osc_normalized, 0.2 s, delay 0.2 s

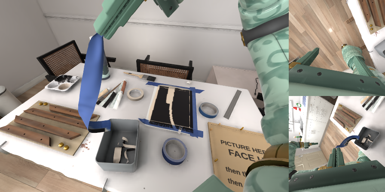R 384 -81 1226, 27 66 -70, 16 -75 -65, 1. L 386 434 1090, 0 0 -100, 0 -100 0, 110. Base. Head -29 44. Camera 185 -37 1271, 63 -35 -69, -48 -88 0

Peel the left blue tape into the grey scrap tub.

[0.006, 0.006, -0.291, -0.075, 0.054, -0.003, 1.00, 0.000, 0.000, 0.000, 0.000, 0.000, 0.000, -1.00, 0.000, 0.000, 0.000, 0.000, 0.000]
